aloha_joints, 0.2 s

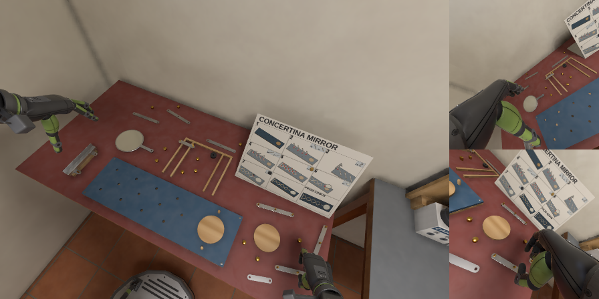R joints 49 86 -61 98 87 -41 -1, 459 -459 91, 0 1 -100, 98 21 0, 15, tips 17 25 106, 17 66 107, 6 43 75, -10 41 66, -21 40 59. L joints 109 58 -70 110 83 -97 50, 457 250 384, 0 0 -100, -100 0 0, 96, tips 15 12 123, 21 -106 124, 4 -106 125, -13 -107 122, -28 -104 102. Torso joints 456. Base. Camera 303 -219 838, 52 18 -84, 42 -91 6
[1.907, 1.011, -1.227, 1.926, 1.445, -1.700, 0.880, 1.00, 0.015, 0.012, 0.123, 0.021, -0.106, 0.124, 0.004, -0.106, 0.125, -0.013, -0.107, 0.122, -0.028, -0.104, 0.102, 0.862, 1.509, -1.073, 1.715, 1.518, -0.724, -0.018, 0.16, 0.017, 0.025, 0.106, 0.017, 0.066, 0.107, 0.006, 0.043, 0.075, -0.010, 0.041, 0.066, -0.021, 0.040, 0.059, 0.456, 0.000, 0.000, 0.000]

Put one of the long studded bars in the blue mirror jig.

[1.907, 1.011, -1.227, 1.926, 1.445, -1.700, 0.880, 1.00, 0.015, 0.012, 0.123, 0.021, -0.106, 0.124, 0.004, -0.106, 0.125, -0.013, -0.107, 0.122, -0.028, -0.104, 0.102, 0.804, 1.469, -1.103, 1.614, 1.570, -0.635, -0.126, 0.13, 0.017, 0.027, 0.106, 0.017, 0.068, 0.108, 0.006, 0.043, 0.073, -0.010, 0.040, 0.066, -0.021, 0.039, 0.060, 0.456, 0.000, 0.000, 0.000]
